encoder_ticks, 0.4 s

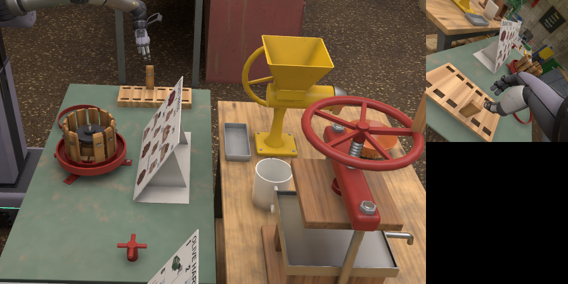R joints 105 -3 41 58 -79 -83 146, 601 -59 199, 18 0 -98, 1 -100 0, 24, tips 13 21 105, 20 58 106, 5 57 105, -8 34 55. Torso joints 827. Base. Camera 756 -2003 1225, 6 79 -60, 100 -3 6
3248,2014,2520,2709,1146,1101,3708,24,13,21,105,20,58,106,5,57,105,-8,34,55,827,0,0,2048

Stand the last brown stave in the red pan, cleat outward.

3185,1973,2498,2639,1142,1126,3709,24,13,21,105,20,57,106,5,57,105,-8,34,55,827,0,0,2048
